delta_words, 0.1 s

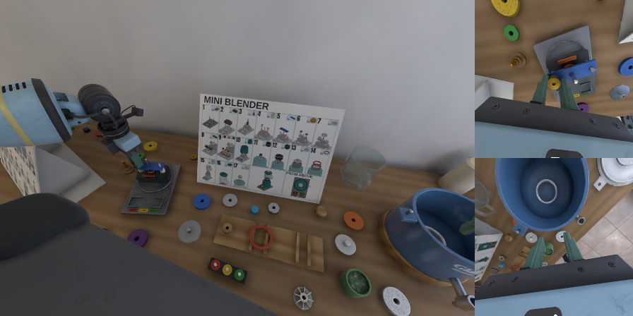R 440 339 114, 0 100 1, 61 1 -79, 38. L -322 444 386, 0 100 0, 82 0 -57, 23. Base. Head 22 48. Camera 554, 0 74 67, 100 0 0

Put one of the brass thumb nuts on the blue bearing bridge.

R right 0 L down 1 near 1 open 10 B500500500
